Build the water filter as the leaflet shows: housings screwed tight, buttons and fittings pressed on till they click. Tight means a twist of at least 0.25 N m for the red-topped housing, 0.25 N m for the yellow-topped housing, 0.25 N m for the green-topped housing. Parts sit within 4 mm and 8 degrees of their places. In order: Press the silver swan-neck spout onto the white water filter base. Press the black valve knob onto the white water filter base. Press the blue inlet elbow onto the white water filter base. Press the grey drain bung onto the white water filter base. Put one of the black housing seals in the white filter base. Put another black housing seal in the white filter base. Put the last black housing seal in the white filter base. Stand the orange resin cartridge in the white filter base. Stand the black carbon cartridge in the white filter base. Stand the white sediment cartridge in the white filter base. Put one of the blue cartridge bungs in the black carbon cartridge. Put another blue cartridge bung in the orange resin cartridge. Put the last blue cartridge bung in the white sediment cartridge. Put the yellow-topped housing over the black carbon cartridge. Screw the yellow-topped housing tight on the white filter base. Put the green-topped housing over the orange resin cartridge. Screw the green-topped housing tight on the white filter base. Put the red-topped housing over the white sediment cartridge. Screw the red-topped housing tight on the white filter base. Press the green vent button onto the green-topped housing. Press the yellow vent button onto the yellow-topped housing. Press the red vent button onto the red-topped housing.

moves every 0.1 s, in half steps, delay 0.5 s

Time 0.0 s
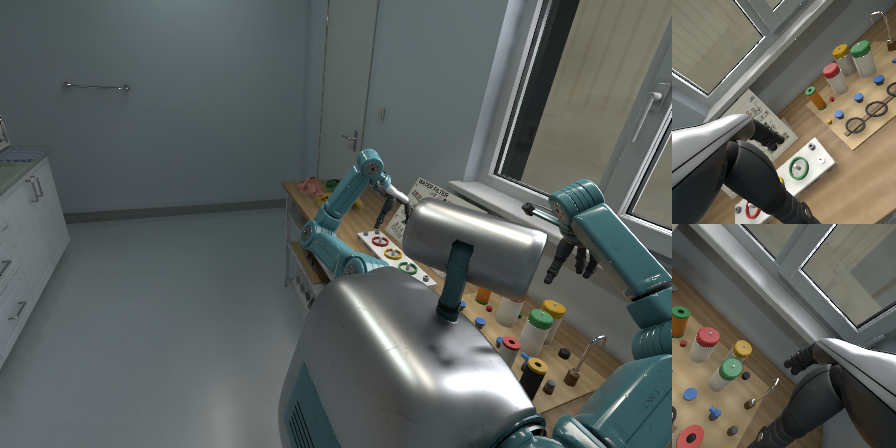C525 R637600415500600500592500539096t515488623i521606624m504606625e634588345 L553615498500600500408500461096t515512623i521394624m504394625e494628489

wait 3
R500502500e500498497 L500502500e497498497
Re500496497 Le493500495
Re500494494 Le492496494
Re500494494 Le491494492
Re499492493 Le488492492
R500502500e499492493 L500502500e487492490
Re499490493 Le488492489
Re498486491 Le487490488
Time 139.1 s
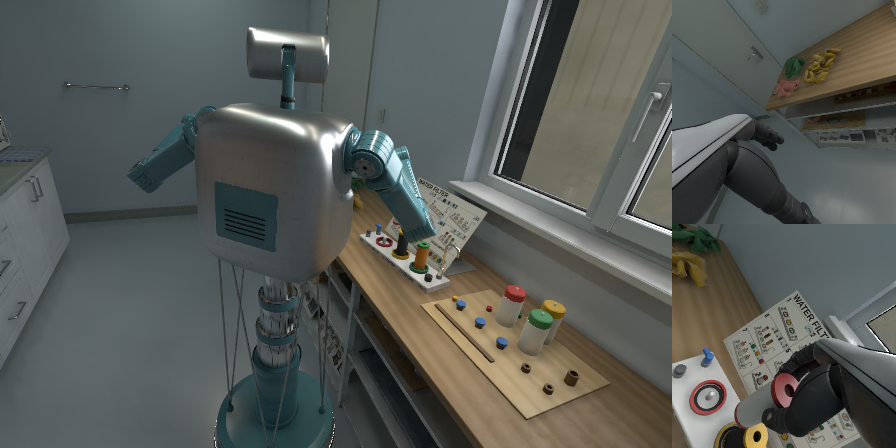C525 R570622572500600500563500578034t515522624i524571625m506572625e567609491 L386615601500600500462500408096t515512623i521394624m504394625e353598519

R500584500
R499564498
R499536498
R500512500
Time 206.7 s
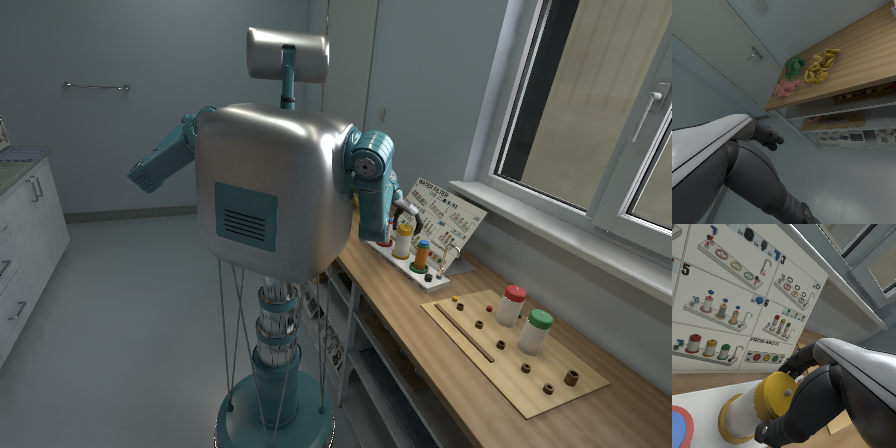C525 R579648558501600500599499485067t515506625i524588626m507588625e542622491 L386615601500600500462500408096t515512623i521394624m504394625e353598519

R504498499501394502500
R506498500500396503500
R506498500501396504500
R507498502503396503500
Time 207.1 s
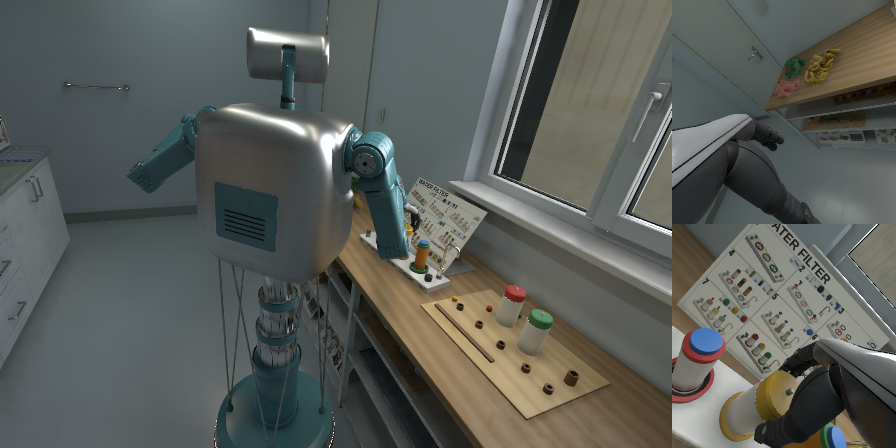C525 R579648558501600499581500559067t515506625i524588626m507587625e557621472 L386615601500600500462500408096t515512623i521394624m504394625e353598519

R507496502503398503500
R507494502501398502500e530466553
R507496502501396502500
R503496503500394503500
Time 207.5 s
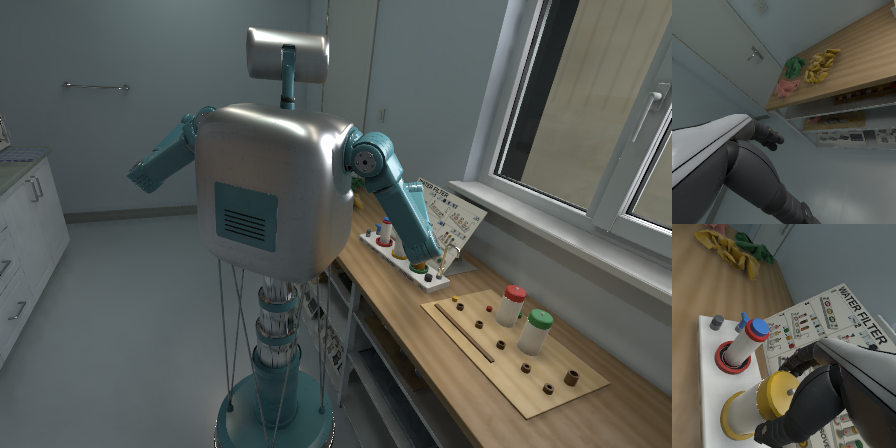C525 R578648558501600498515501599067t515506625i524588626m507587625e574610464 L386615601500600500462500408096t515512623i521394624m504394625e353598519

R503496503500402503500
R501496502501438502500
R501496502
hold
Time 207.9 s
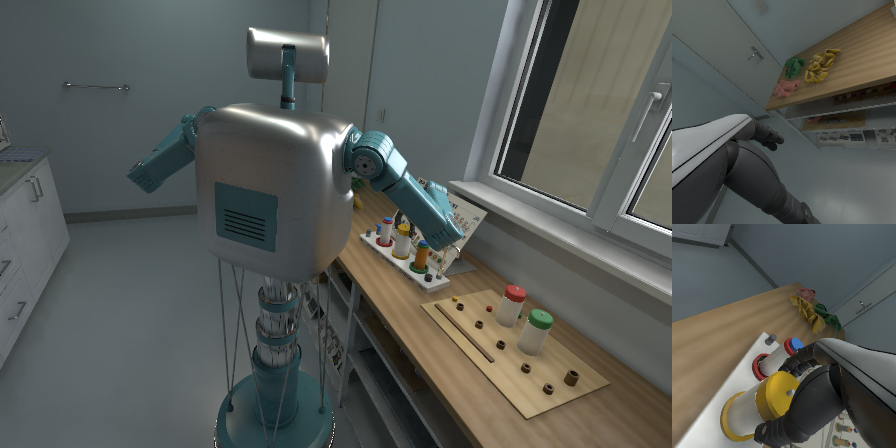C525 R579648558501600499442501582067t515506625i524588626m507587625e581602473 L386615601500600500462500408096t515512623i521394624m504394625e353598519

hold
Rt501501500i500499500m500497500
R500502500499504498500t501504500i500497500m500495500
R500500500500506500500m500495500
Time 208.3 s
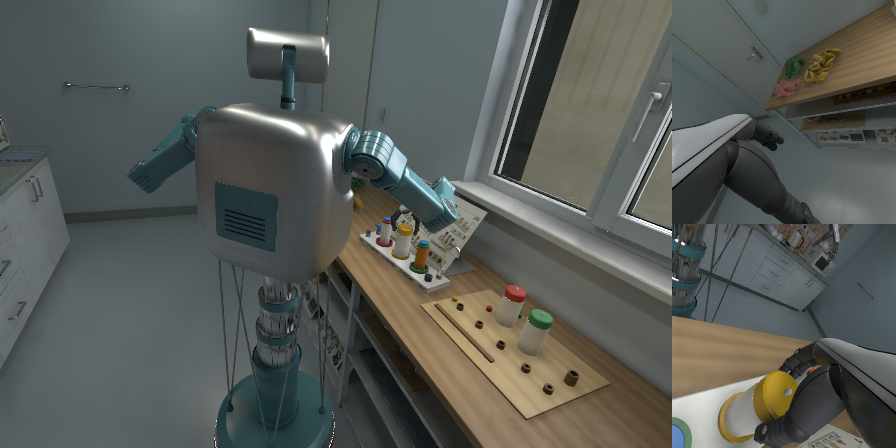C525 R579648558500600500407499537067t515506625i524588626m507587625e581598486 L385615601500600500462500408096t515512623i521394624m504394625e353598519

R500500500500506500500t500504500i500497500m500495500
R500500500500504500500t500503500i500497500m500495500
R500500500500510500500t500504500i500496500m500495500
R500500500500544500500t500499500i500496500m500500499
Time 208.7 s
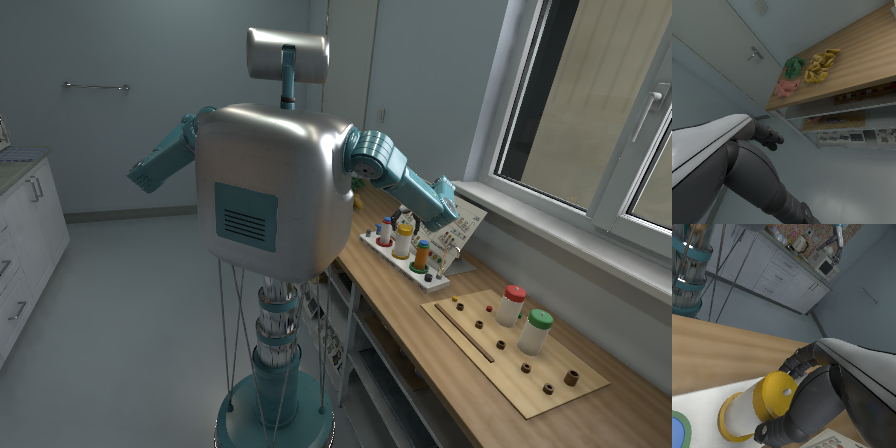C525 R579648558500600500407500538065t515506625i524587626m506586625e581598486 L385615601500600500462500408096t515512623i521394624m504394625e353598519

R500502500500578500500i500496500m500501500
R502502499502594499500i500495500
R503500500502598499500t501505500i500498500m500497500
R503498500502600499500t501516499i499493499m500491499e482526439
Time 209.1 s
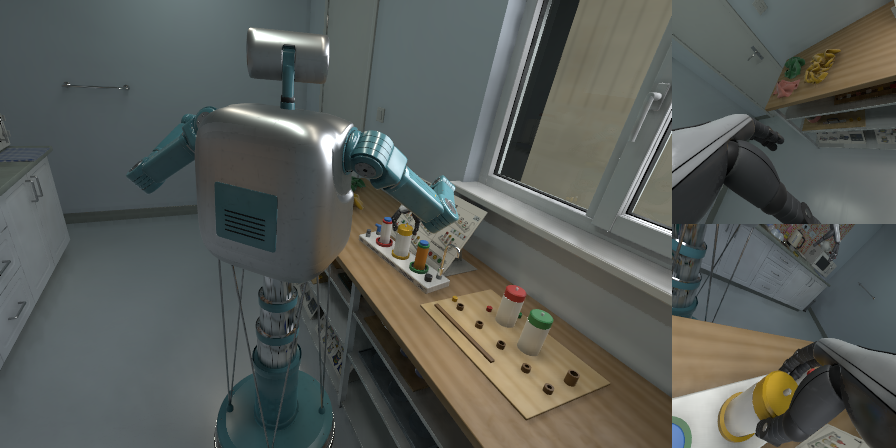C525 R579648558500600500409500542057t515510625i524583626m507581625e582598484 L385615601500600500462500408096t515512623i521394624m504394625e353598519

R503500500502600499500t502527496i498487498m499486497
R501500502502598499500t502528494i498485497m499485496
R501498502502598499500t501530494i498483497m499484496e442550500
R503498500502600499500m500484496
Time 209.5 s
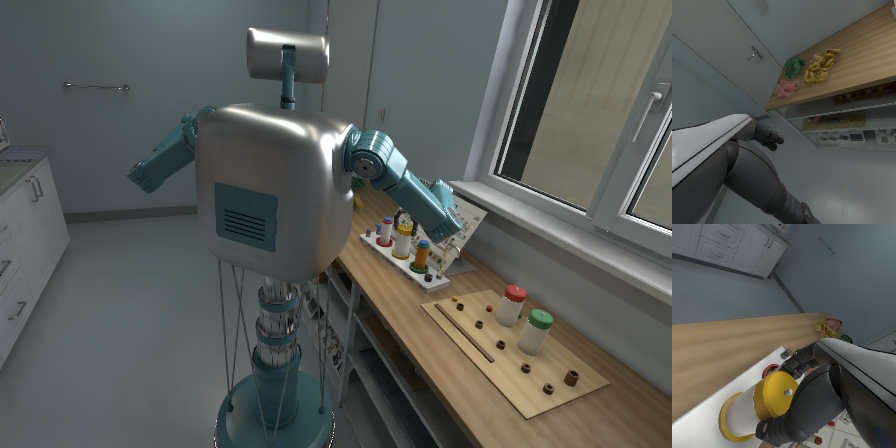C525 R579648558501600499445501584057t515509625i524580626m507582625e581603469 L385615601500600500462500408096t515512623i521394624m504394625e353598519

R503498500502600499500
R502498499500600497500
R502498499500598497500
R502498499500598497500
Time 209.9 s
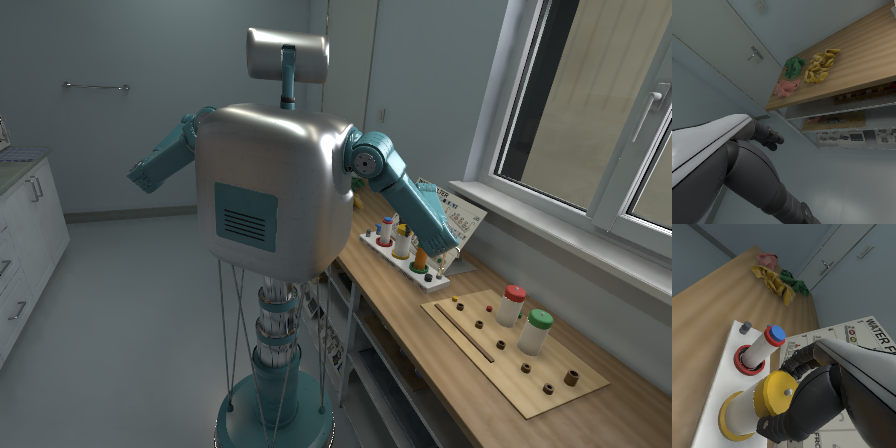C525 R579648558501600499514501599052t516512624i524579625m506579625e573611464 L385615601500600500462500408096t515512623i521394624m504394625e353598519

R502498499500592497500
R500496500500558497500
hold
hold
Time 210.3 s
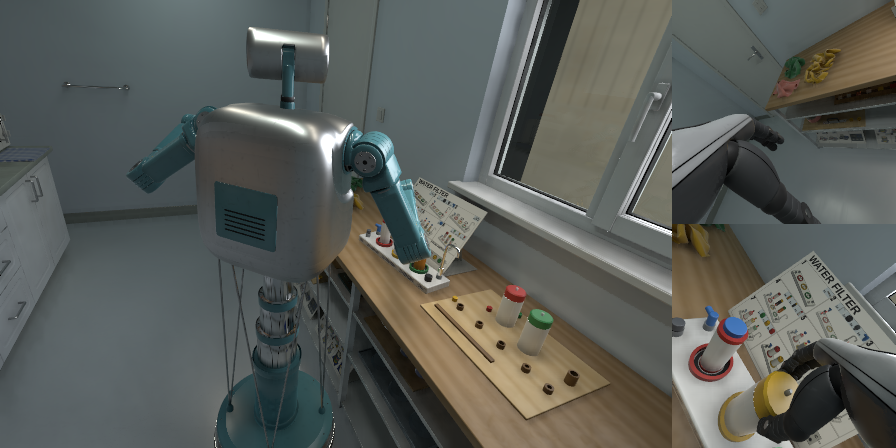C525 R579648558500600499577500564052t515512625i524579625m506579625e557621474 L385615601500600500462500408096t515512623i521394624m504394625e353598519

R500496500499500498500
hold
hold
hold
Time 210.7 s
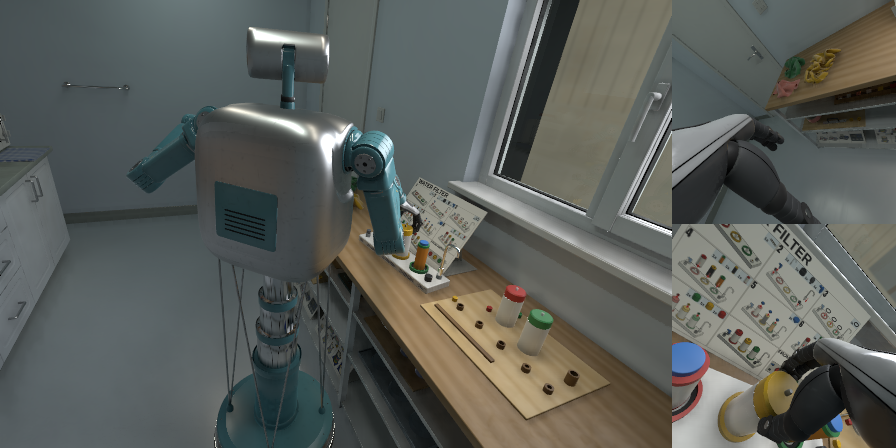C525 R579648558500600499599500516052t515512625i524579625m506579625e548622485 L386615601500600500462500408096t515512623i521394624m504394625e353598519

hold
R500494497
R500494497502500499500
R502494499
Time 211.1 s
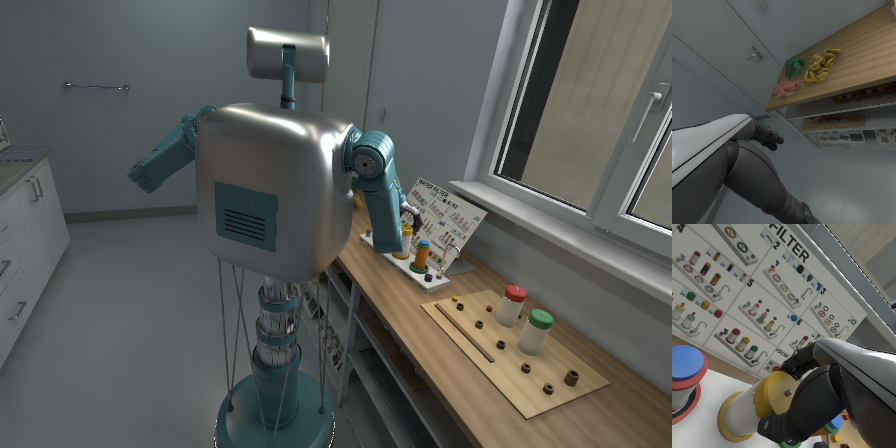C525 R579648558500600498599500515052t515512625i524579625m506579625e548622485 L386615601500600500462500408096t515512623i521394624m504394625e353598519

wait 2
R502494499500518497500
R502494499500534497500e489496530
R500494497502542499500
R500494497502542499500
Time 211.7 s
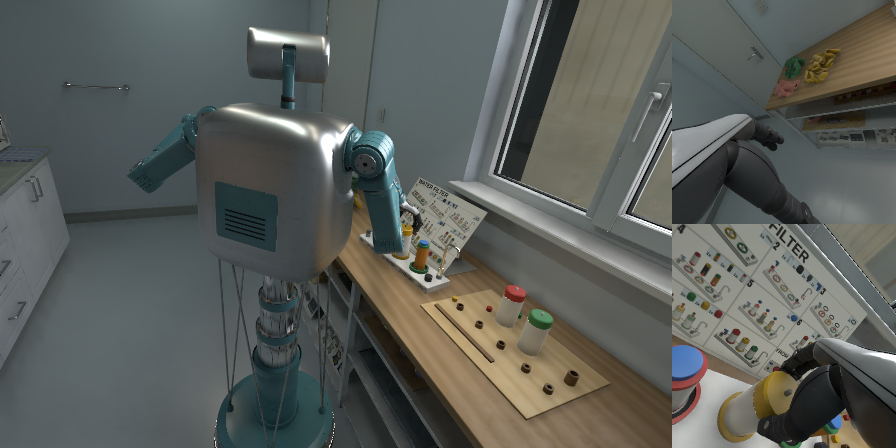C525 R579648558500600499599500516052t515512625i524579625m506579625e548622485 L386615601500600500462500408096t515512623i521394624m504394625e353598519

R500494497499542498500
R499494498499540498500
R499494498500540497500
R502492499500542497500e469486540
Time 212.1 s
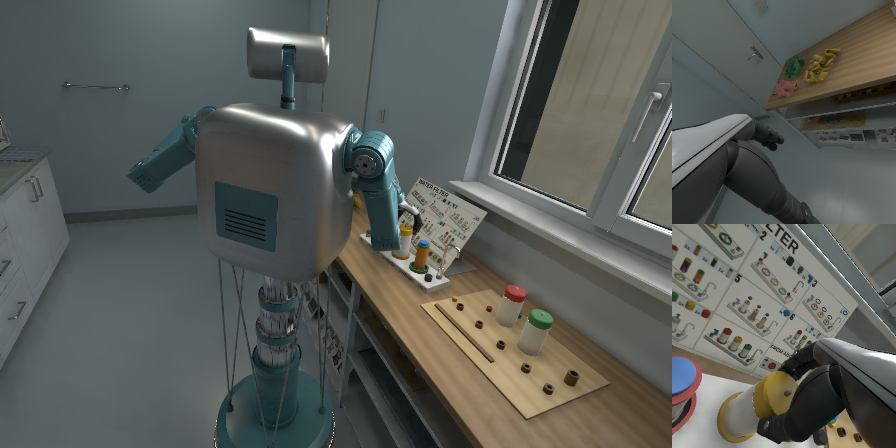C525 R579648558500600499600500496052t515512625i524579625m506579625e546621490 L386615601500600500462500408096t515512623i521394624m504394625e353598519

R502492499500542500500e455484546
R499494498500542500500e454480548
R499494498500542497500e461476547
R499492498500542497500e468472546
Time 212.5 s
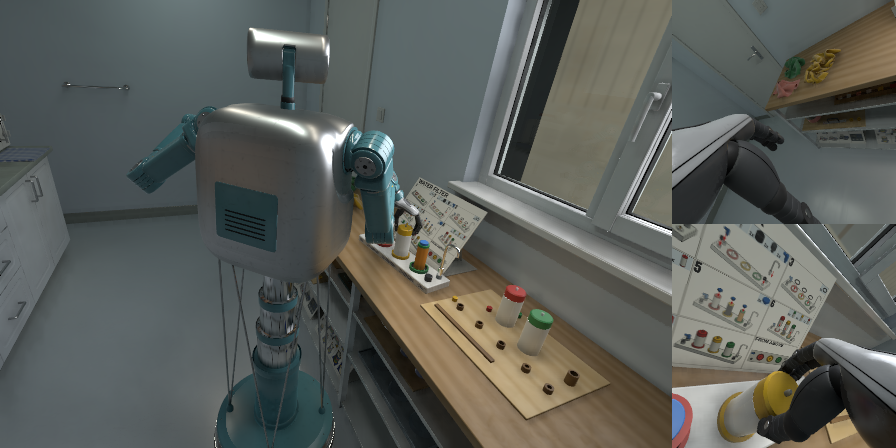C525 R579648558500600499594500466052t515512625i524579625m506579626e541619497 L386615601500600500462500408096t515512623i521394624m504394625e353598519

R497492497499542498500t507531494e475468545
R497494497499542498500e480466544
R497494497499542498500e485464541
R497492497500542500500t512530494m499484495e491462539
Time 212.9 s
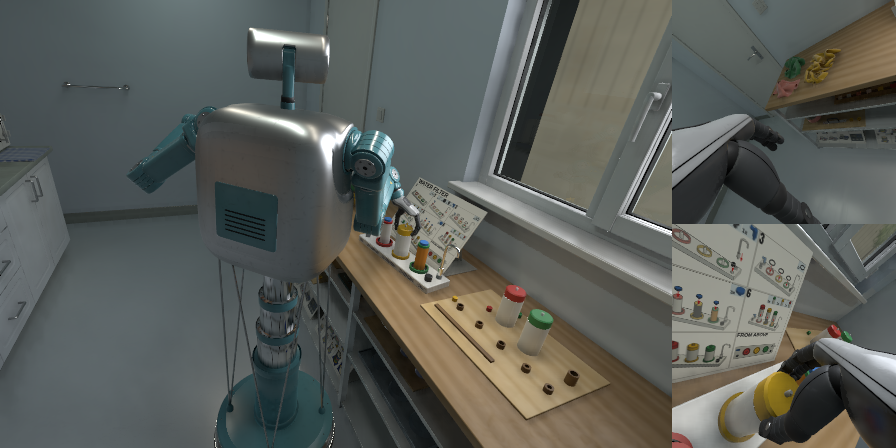C525 R580648558499600500579500439052t511512624i525578626m506579626e532615507 L386615601500600500462500408096t515512623i521394624m504394625e353598519

R497494497500534500500t515530494e496470530
R499494498500524500500
R499498498500500500500t518531494
hold
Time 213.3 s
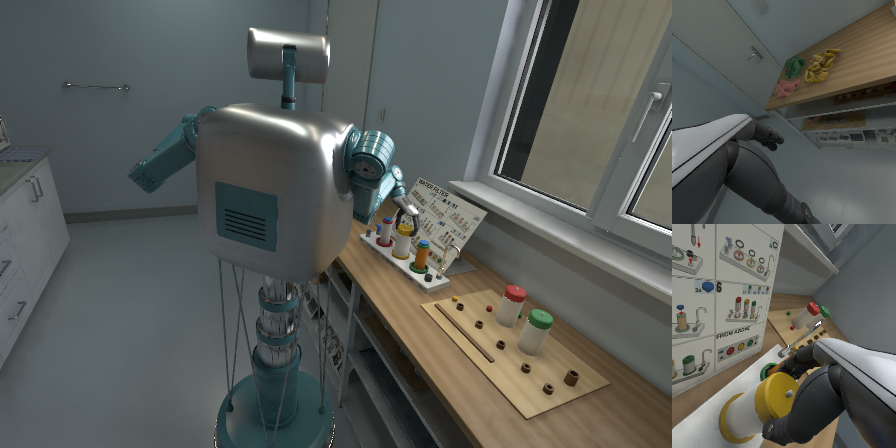C525 R580648558500600499559500419051t507512624i525578625m507579626e528608516 L386615601500600500462500408096t515512623i521394624m504394625e353598519

Rt519531493i496485497
hold
R500498500t519532493
Rt514529495i497486498m498485496
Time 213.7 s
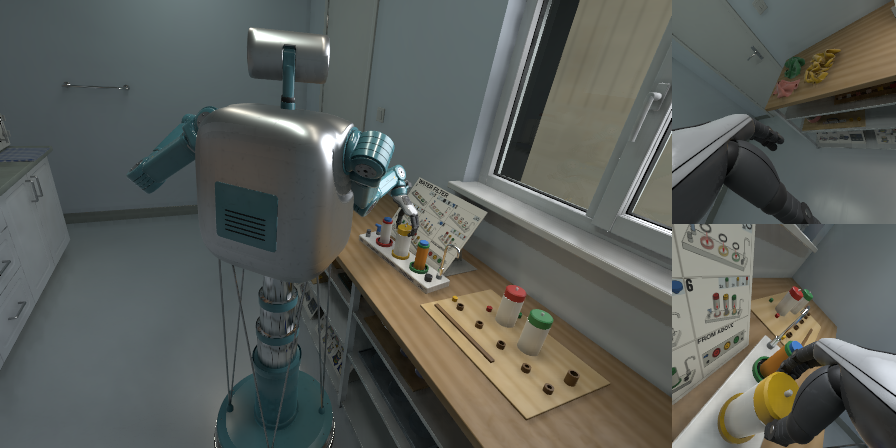C525 R580648558500600499549499413051t507512624i526577625m508579625e527605519 L386615601500600500462500408096t515512623i521394624m504394625e353598519

Rt508513499i498494499m499493498
R500498500500504500500t499500500i500501500m501500500
Rt500499500m500501500e509500498
Rt501498500i500502500m500502500
Rt501498500i500502500m500502500
Rt501497500i500504500m500503500
Rt504493500i499509500m499508500
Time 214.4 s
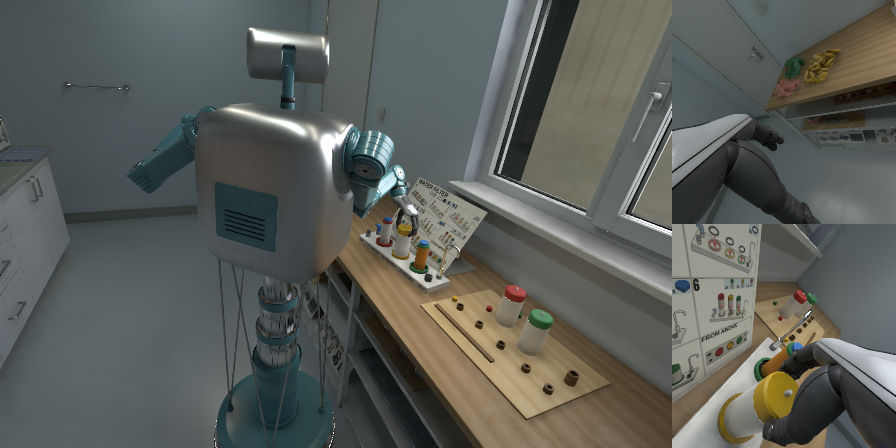C525 R580648558500600499551499414053t507511624i525578625m508580625e527606519 L386615601500600500462500408096t515512623i521394624m504394625e353598519

Rt506495500m499507500
hold
Rt504500501m499501500
R500502500
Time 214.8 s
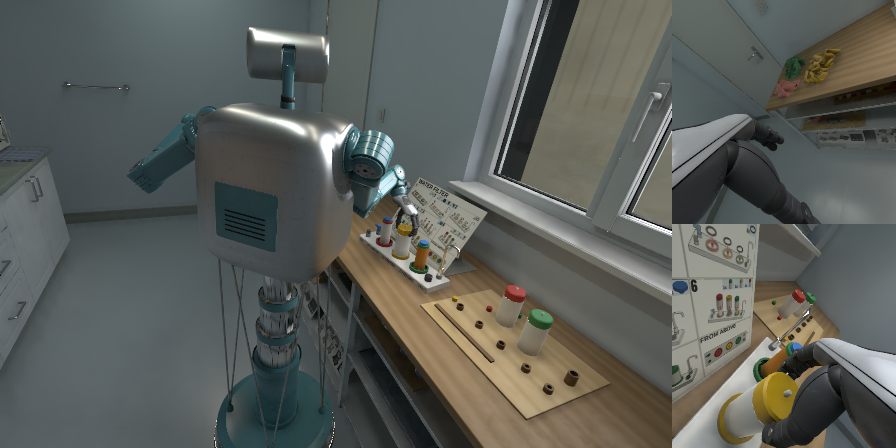C525 R579648558500600499549499413059t508508624i525581625m508583625e528606519 L385615601500600500462500408096t515512623i521394624m504394625e353598519

R498504501i499500500
Rt501501500
hold
hold
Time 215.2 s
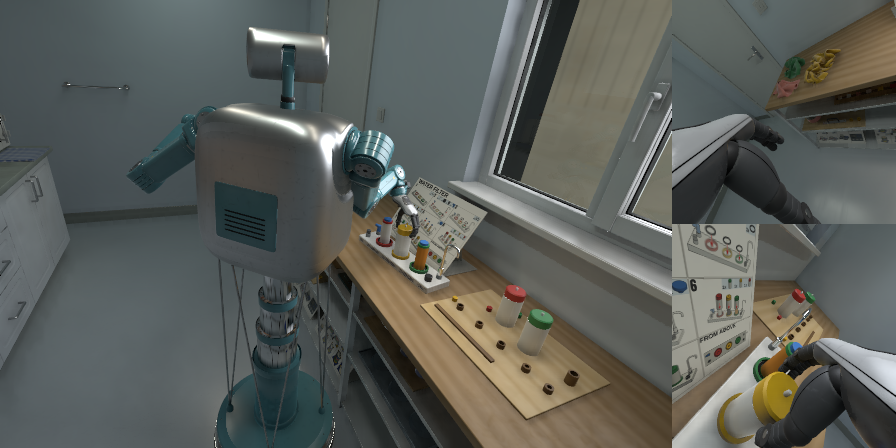C525 R579648558500600499549500413071t513503624i524589625m507589625e528606519 L385615601500600500462500408096t515512623i521394624m504394625e353598519

hold
R503476497500498500500t500499500i500501500m500501500e490496506
R509452492e481490511
R524440479500496500500e487492509
R541444462500494500500
R562456444500490500500
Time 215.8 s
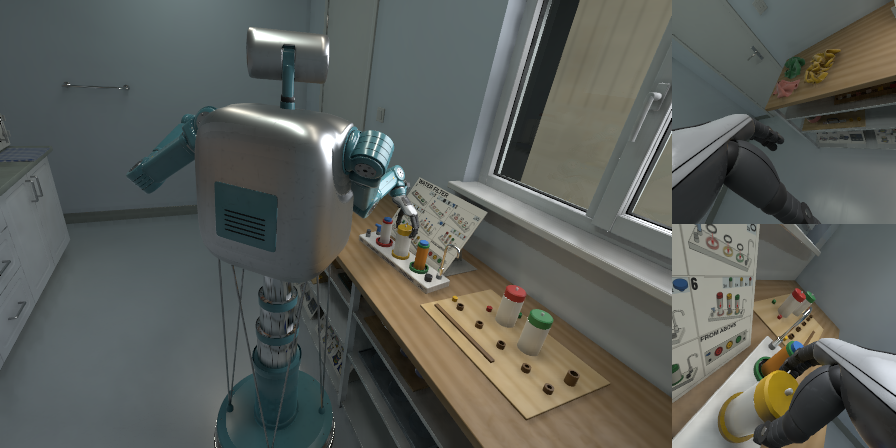C525 R579649558500600499549500413069t515505625i524589625m506589625e528606519 L385615601500600500462500408096t515512623i521394624m504394625e353598519

R576466432500488500500
R582478427500488500500
R584486426499488498500e562528455
R585492424499486498500e571528444
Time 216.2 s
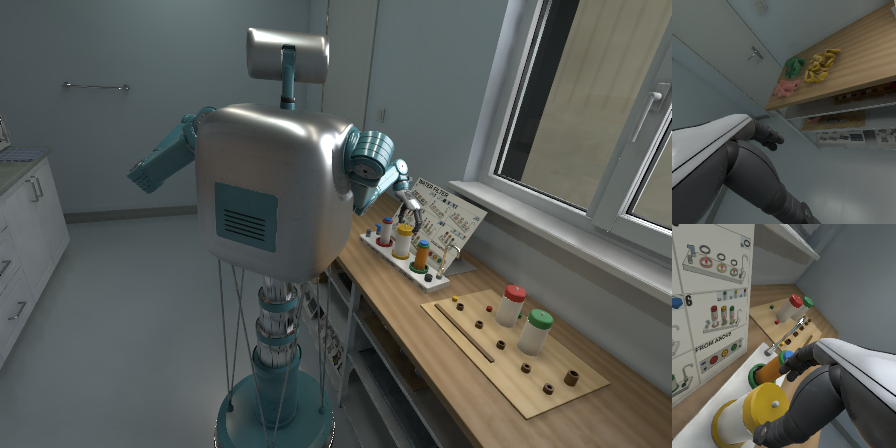C525 R583639555500600500551500414071t515504625i524590625m506590625e526605520 L385615601500600500462500408096t515512623i521394624m504394625e353598519

R585494424500486500500e559520455
R585494424500486500500e548512464
R584494426500488500500
R584494426500488500500
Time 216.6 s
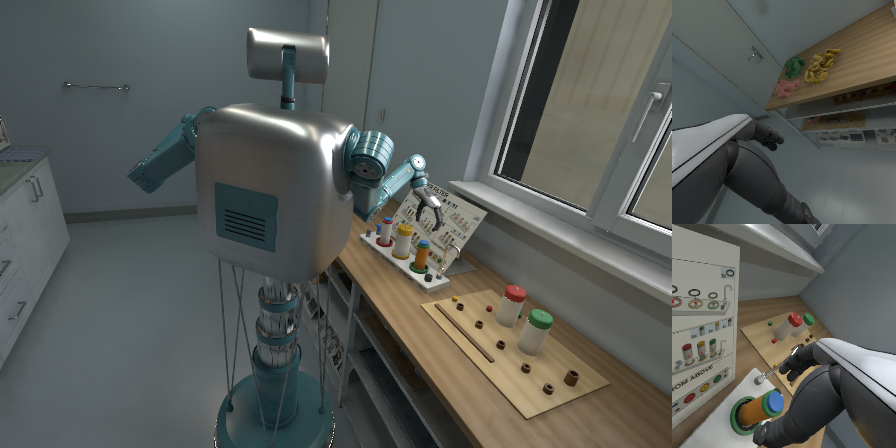C525 R599632540499600500558501419071t515504625i524590625m506590625e536610512 L385615601500600500462500408096t515512623i521394624m504394625e353598519

R581496423500486500500
R570500413499486498500
R558504405500486497500
R547508399502486499500
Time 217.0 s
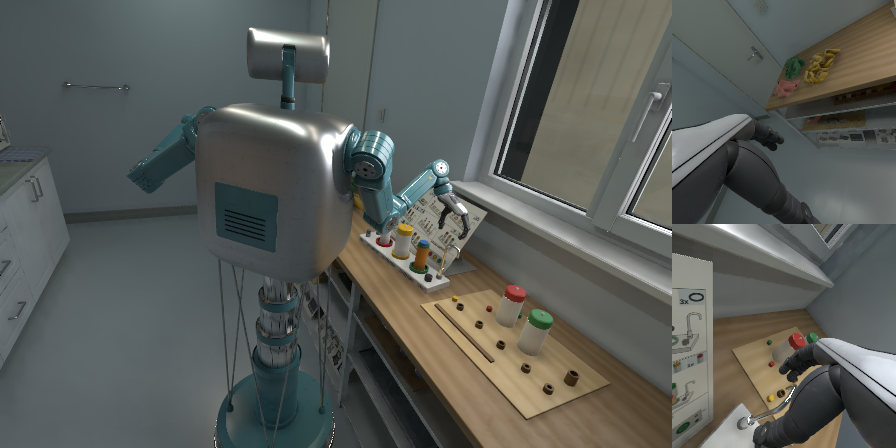C525 R617631524499600500567500425071t515504625i524590625m506590625e548614503 L385615601500600500462500408096t515512623i521394624m504394625e353598519

R542512395500486500500
R538512394500486500500
R538512394502488499500
R538512394500488497500e517506430
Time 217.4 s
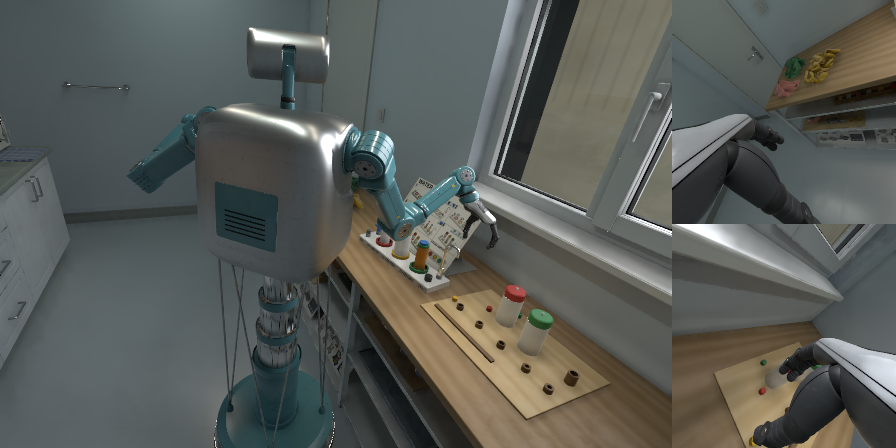C525 R633631506499600500574500432071t515504625i524590625m506590625e557615493 L386615601500600500462500408096t515512623i521394624m504394625e353598519

R538512394499486498500e518502429
R538514394500486500500e518496435
R538516397500488500500e516492439
R536520401500488500500
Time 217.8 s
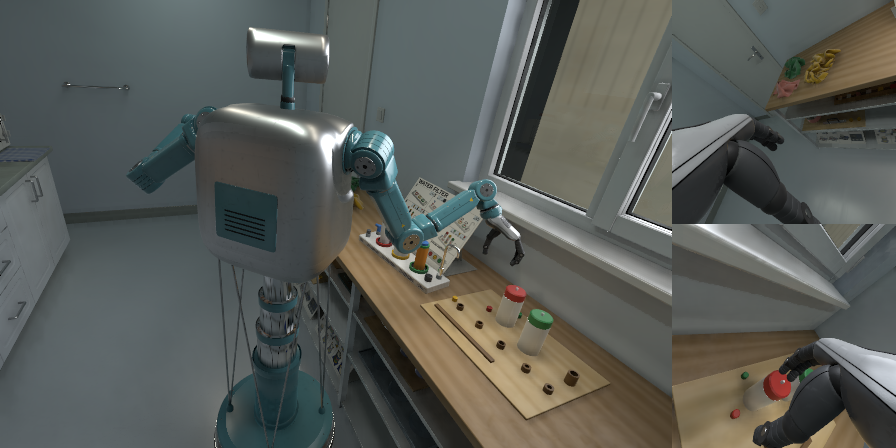C525 R642633484499600500580501441071t515504625i524590625m506590625e560618480 L386615601500600500462500408096t515512623i521394624m504394625e353598519

R533524409499490498500
R525528434499492498500
R515530459
R506520482
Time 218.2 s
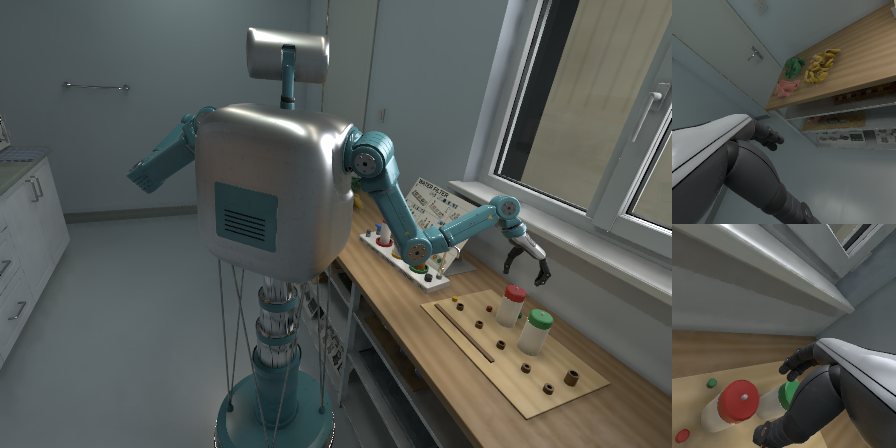C525 R651636461499600501586501449071t515504625i524590625m506590625e564617465 L385615601500600500462500408096t515512623i521394624m504394625e353598519

hold
hold
R500500500
R500504500
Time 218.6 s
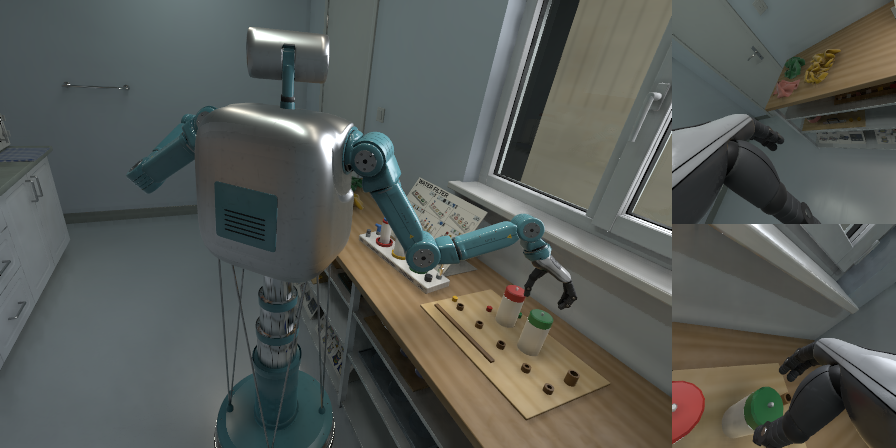C525 R657641444499600500589501455071t515504625i524590625m506590625e566615457 L386615601500600500462500408096t515512623i521394624m504394625e353598519

R496522498
R495540497
R495544497502498499500
R497540500
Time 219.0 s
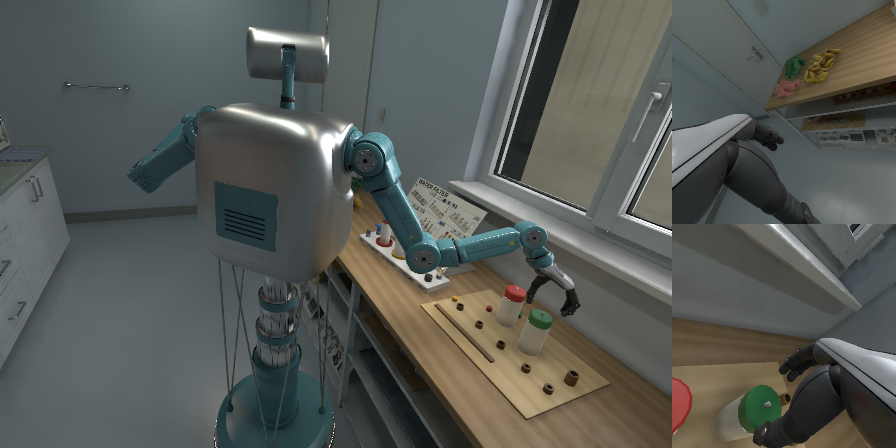C525 R657643442500600500589500455071t515504625i524590625m506590625e566616457 L385615601500600500462500408096t515512623i521394624m504394625e353598519

R500532500
R500524500
R500512500
hold
